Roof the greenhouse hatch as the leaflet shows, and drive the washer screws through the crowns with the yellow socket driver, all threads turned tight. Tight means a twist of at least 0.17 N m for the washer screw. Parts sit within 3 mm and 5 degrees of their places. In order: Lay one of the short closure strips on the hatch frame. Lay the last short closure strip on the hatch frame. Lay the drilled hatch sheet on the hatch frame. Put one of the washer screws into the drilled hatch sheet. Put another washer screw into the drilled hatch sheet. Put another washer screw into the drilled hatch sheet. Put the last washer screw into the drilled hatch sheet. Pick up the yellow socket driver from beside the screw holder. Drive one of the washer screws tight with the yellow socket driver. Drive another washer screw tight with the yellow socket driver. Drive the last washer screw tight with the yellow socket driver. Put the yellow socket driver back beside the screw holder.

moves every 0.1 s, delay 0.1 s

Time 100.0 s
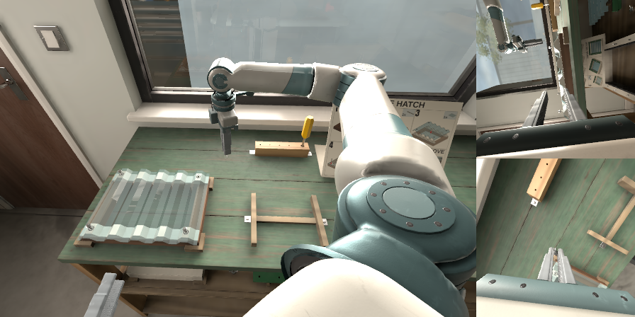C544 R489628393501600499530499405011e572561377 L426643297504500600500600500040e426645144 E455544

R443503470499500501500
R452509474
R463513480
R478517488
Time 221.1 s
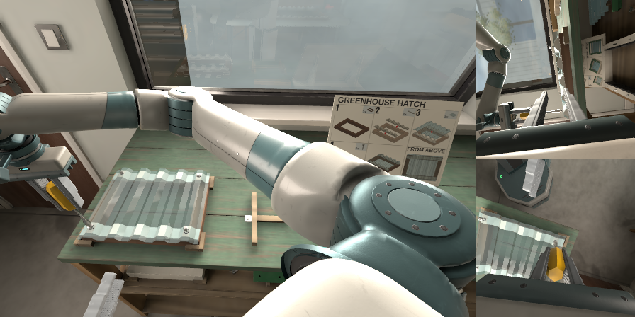C544 R394619331500600500403500477028e473567359 L426642297504499600500600501040e427645144 E455544

R501499499500430500500
R501498499500430500500
R502499500500429501500e501492502
R502499500500429501500
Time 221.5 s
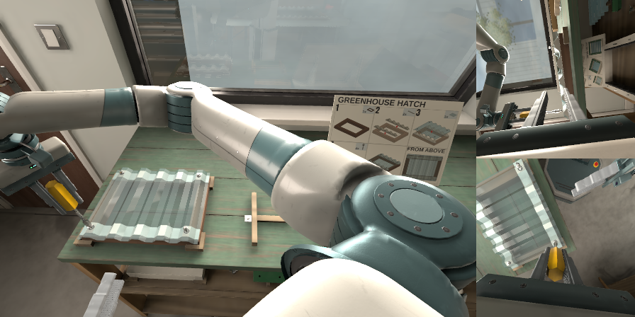C544 R394619331500600500451500413028e473564360 L426642297504499600500600501040e427645144 E455544

R502499500500429501500
R501498499500429500500
R501498499501429500500
R501498499501429500500
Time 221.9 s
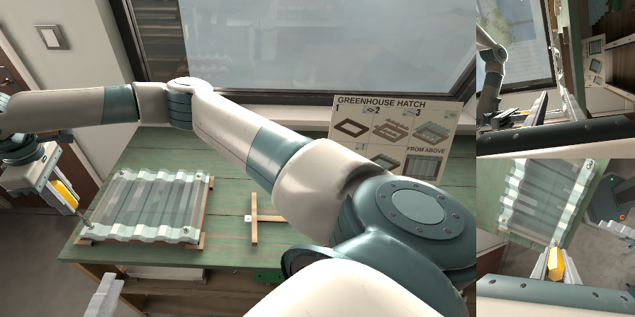C544 R394619331500600500532500405028e473562360 L426642297504499600500600501040e427645144 E455544

R502499500501429501500e500494501
R502499500500429501500
R502499500500430501500
R502499500500430500500
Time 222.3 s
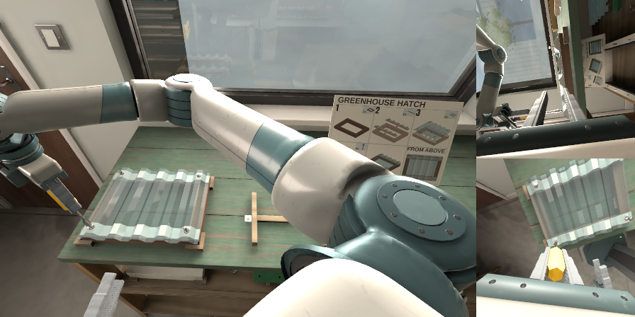C544 R394619331500600500592500460028e473560361 L426642297504499600500600501040e427645145 E455544

R501498500500429500500
R501498500500429500500e500495500
R501498500500429500500
R502499500500433501500
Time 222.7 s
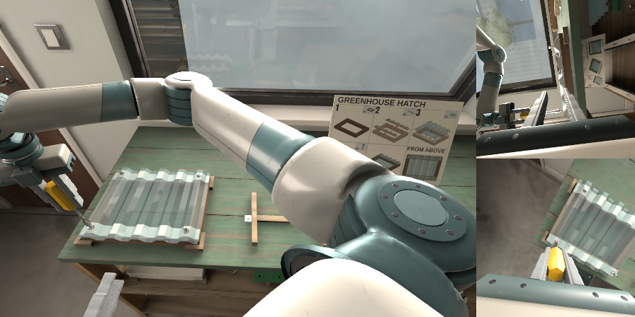C544 R394619331500600500591500541028e473559361 L426642297504499600500600501040e427645144 E455544

R502503500500452501500
R502507500
R501507500500492500500
hold
